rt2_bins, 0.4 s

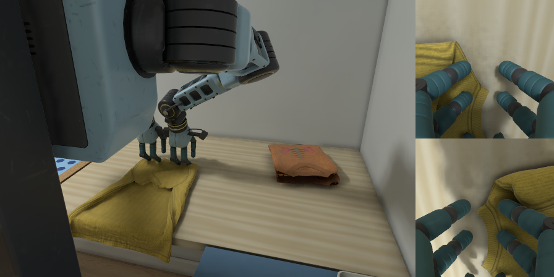R 530 -31 24, 34 -1 -94, -94 3 -34, 26, tips 19 -21 131, 19 21 131, -19 21 131, -19 -21 131. L 533 79 25, 35 -1 -94, 94 -2 35, 26, tips 19 21 131, 19 -21 131, -19 -21 131, -19 21 131. Base. Camera -325 -361 465, 89 26 -38, 27 -96 -2

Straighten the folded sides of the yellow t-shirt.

0 130 128 127 128 128 128 196 128 128 128 128 128 128 128 128 128 128 128 128 130 128 127 128 128 128 194 128 128 128 128 128 128 128 128 128 128 128 128 128 128 128
